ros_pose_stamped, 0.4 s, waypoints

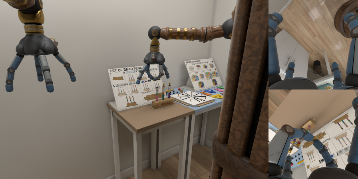R 573 -14 1003, 0 1 -100, 98 20 1, 6, tips 0 -12 162, 126 0 172, 0 13 162, -127 0 171. L 420 572 1091, 0 0 -100, 26 -97 0, 195, tips 0 110 179, 110 0 179, 0 -110 179, -110 0 179. Base. Camera -261 470 1225, 89 -37 -28, -39 -92 -2
right_pose: {position: {x: 0.5733, y: -0.0143, z: 1.0034}, orientation: {x: -0.631, y: -0.776, z: -0.004, w: 0.000}}
right_gripper: {position: 0.0059}
right_thumb: {thumb_x: 0.0000, thumb_y: -0.0122, thumb_z: 0.1622}
right_index: {index_x: 0.1257, index_y: 0.0001, index_z: 0.1716}
right_middle: {middle_x: -0.0003, middle_y: 0.0133, middle_z: 0.1622}
right_ring: {ring_x: -0.1266, ring_y: 0.0001, ring_z: 0.1711}
left_pose: {position: {x: 0.4195, y: 0.5721, z: 1.0908}, orientation: {x: -0.991, y: -0.132, z: 0.001, w: 0.000}}
left_gripper: {position: 0.1954}
left_thumb: {thumb_x: 0.0000, thumb_y: 0.1097, thumb_z: 0.1788}
left_index: {index_x: 0.1098, index_y: 0.0000, index_z: 0.1788}
left_middle: {middle_x: 0.0000, middle_y: -0.1098, middle_z: 0.1788}
left_ring: {ring_x: -0.1098, ring_y: 0.0000, ring_z: 0.1788}
base: {forward: 0.0000, left: 0.0000, turn_left: 0.000}

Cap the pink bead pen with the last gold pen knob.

right_pose: {position: {x: 0.5918, y: -0.0512, z: 0.9804}, orientation: {x: -0.574, y: -0.819, z: 0.001, w: 0.000}}
right_gripper: {position: 0.0000}
right_thumb: {thumb_x: 0.0000, thumb_y: -0.0099, thumb_z: 0.1606}
right_index: {index_x: 0.1258, index_y: 0.0000, index_z: 0.1715}
right_middle: {middle_x: -0.0002, middle_y: 0.0097, middle_z: 0.1597}
right_ring: {ring_x: -0.1263, ring_y: 0.0001, ring_z: 0.1713}
left_pose: {position: {x: 0.4196, y: 0.5717, z: 1.0905}, orientation: {x: -0.991, y: -0.132, z: 0.001, w: 0.001}}
